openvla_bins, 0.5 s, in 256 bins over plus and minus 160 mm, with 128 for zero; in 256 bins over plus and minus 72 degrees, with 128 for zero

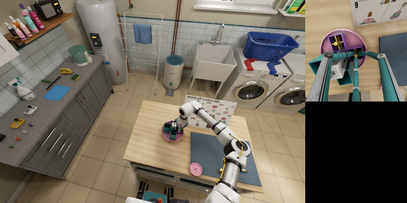R 233 237 1111, 2 61 79, 63 61 -48, 11, tips 0 -13 199, 10 6 199, -10 6 199. Base. Camera 1110, 0 -63 -78

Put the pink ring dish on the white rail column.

128 114 110 128 128 128 24 128 127 129 130 129 129 126 129 129 128 128 128
